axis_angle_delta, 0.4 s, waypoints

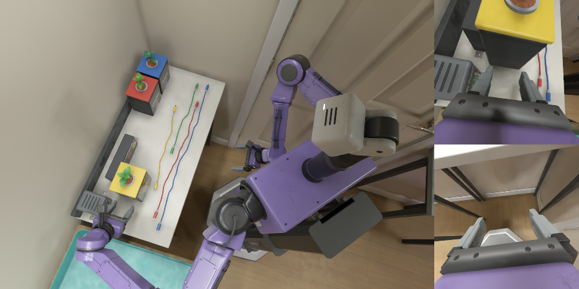R 264 28 818, 46 49 -74, 72 -69 -1, 94. L 297 531 928, 45 -50 -74, -74 -67 1, 58. Base. Camera 70 362 1967, 24 -24 -94, -52 -85 8

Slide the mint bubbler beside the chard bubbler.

right position: 0.0 0.0 0.0
left position: 1.0 -1.3 -3.3; rotation: 0.86 0.14 0.50 0.3
base: 0.0 0.0 0.0
